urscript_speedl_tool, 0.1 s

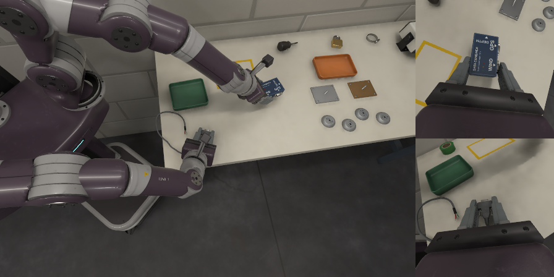R 6 690 285, 22 52 83, 97 0 -25, 32. L 202 647 425, 60 74 29, 40 4 -92, 62. Camera 709, 2 93 36, 100 -2 0

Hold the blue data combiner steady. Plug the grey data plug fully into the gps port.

speedl(in_tool([0.000, 0.000, 0.000, 0.00, 0.00, 0.00]), a=5) # right
rq_move(252) # right
speedl(in_tool([-0.051, -0.019, -0.047, -0.47, -0.05, 0.52]), a=5) # left
rq_move(113) # left
